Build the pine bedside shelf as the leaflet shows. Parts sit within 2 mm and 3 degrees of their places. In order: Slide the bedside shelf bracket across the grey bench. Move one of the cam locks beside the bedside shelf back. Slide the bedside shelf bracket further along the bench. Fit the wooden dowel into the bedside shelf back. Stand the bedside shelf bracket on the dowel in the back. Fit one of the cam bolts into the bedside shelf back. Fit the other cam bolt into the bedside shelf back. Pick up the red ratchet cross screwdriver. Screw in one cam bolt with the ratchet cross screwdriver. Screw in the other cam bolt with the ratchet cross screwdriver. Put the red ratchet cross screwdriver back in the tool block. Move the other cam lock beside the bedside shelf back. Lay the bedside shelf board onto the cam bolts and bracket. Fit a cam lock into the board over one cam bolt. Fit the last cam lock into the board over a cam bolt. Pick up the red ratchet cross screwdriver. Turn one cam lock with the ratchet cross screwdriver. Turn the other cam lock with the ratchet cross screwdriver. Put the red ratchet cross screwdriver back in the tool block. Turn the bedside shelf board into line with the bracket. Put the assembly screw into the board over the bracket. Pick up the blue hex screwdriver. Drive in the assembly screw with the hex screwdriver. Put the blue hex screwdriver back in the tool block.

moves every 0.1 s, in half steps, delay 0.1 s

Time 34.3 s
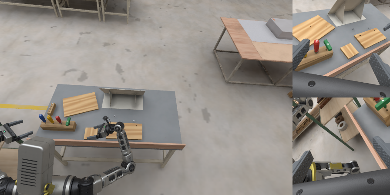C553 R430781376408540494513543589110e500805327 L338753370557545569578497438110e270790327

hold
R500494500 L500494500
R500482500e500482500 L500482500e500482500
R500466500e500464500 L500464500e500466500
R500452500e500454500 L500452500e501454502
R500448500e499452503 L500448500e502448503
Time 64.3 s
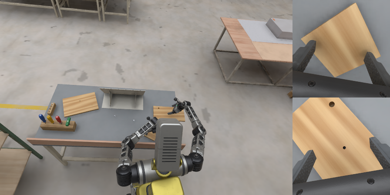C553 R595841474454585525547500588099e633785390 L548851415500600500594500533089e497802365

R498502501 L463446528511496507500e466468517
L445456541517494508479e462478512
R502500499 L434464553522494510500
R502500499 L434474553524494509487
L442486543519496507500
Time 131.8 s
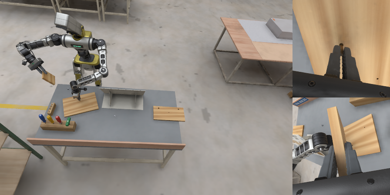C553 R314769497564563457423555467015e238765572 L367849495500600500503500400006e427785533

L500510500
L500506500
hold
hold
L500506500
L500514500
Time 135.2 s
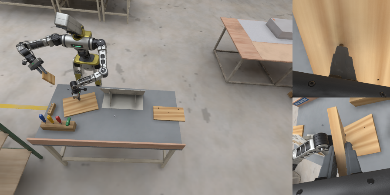C553 R314769497564563456423555466015e238765572 L367849495500600500503500400000e427786533

L500534500
L500534500
L500534500
hold
hold
R513516494500500504500 L500514500
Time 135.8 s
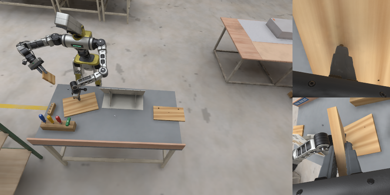C553 R315769498564563456423554466015e238765572 L367850495500600499503499400000e427786534

R530534491498500508500 L500490500
R544546491497500511500 L503462501
R547548497497500514500 L508436505497504502500
R541542498497500514500 L522430517491514508500
R531536497497500511500 L540434527486526511500
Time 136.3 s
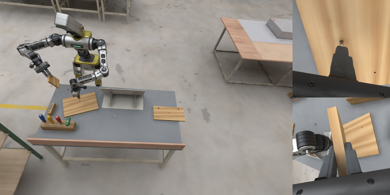C553 R324779496558568455418546465015e241766567 L368841496499600498500498400000e429783533

R532534499499500510500 L561428530484540512500
R537538498499500510500 L576422531481552512500
R536536497496502509500 L584422525481560507500
R531534497496502509500 L587426519481562500500
R531534497496500509500 L587432514482564494500
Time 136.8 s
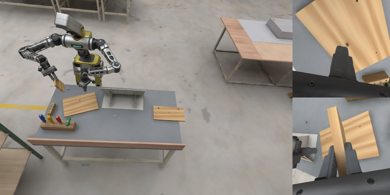C553 R333788496550572453414537465015e246768561 L386821503486598485459480411000e456775542

R533536496499500510500 L587436512483564492500
R533536496499500510500 L589442511484562489500
R531534497497500511500 L591444510482562486500
R532536499497500511500 L589446511479560485500
R532534499498500508500 L590448512478560483500
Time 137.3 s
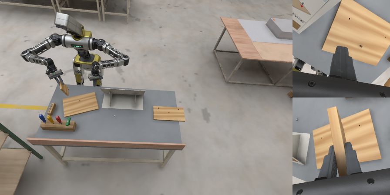C553 R341798495543576451411528464015e254771554 L410804507484596476415475453000e475766559

R531536497499500510500 L592452516475558483500
R533536496497500511500 L593452517472558482500
R534534498496500509500e535502476 L595454524470556481500
R531532497496502509500e534506479 L592456527468554482500
R531532497497502511500e538510478 L587462531467548485500
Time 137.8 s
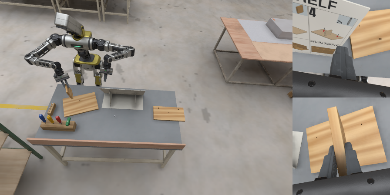C553 R350808494536579450409519464015e263774547 L435791512483590461401485508000e487760586

R534538498499500510500e541512479 L577468530471542487500e505490617
R533536496499500510500 L561476526478532490500
R530534495498500508500 L541482517484522493500
R537540496497500511500 L520490509491512496500
R546548498497500514500 L507498503
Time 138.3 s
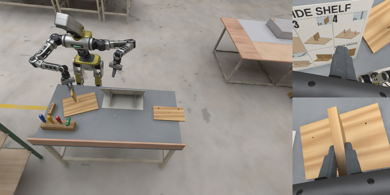C553 R359817493528581448407509464015e273777542 L452784519477582448408500539000e488757613

R543544497497500514500
R531534497497500511500
R516518499
hold
hold
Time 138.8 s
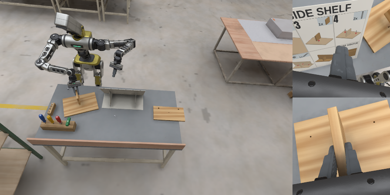C553 R367826493520582446407500464015e286780539 L452784519477582447408500540000e487757614

R500500500
hold
R501506502
R501512502
R503514501
R503512501
R500512500
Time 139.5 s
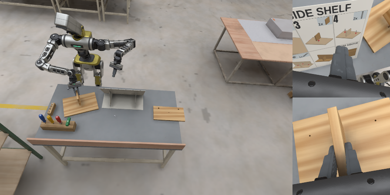C553 R368829493521582447407500464015e286781539 L452784519477582447408500540000e487757614

R499510498
R500506500
R500506500 L500500500
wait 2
R500516500
R500526500
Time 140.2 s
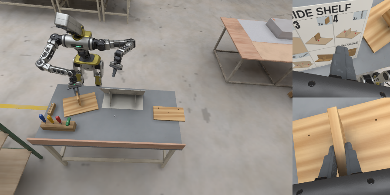C553 R368830493520582446407500464015e286782539 L452784519477582447408500540000e487757614

R500530500500500500500
R500538500
R500544500
R500546500
R498544501
